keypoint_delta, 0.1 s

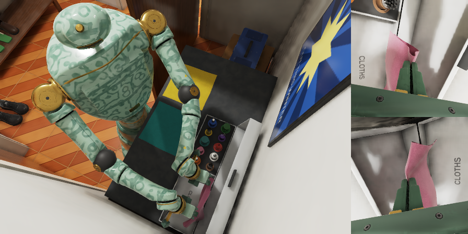R 30 1131 -3, 51 83 -23, -75 56 36, 2. L 90 1130 125, 50 83 -24, 76 -55 -35, 2. Base. Camera 1299, -4 93 36, 100 5 0

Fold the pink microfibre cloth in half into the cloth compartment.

R504517497502497497496502500 L505519498503497499496502502 B500500500
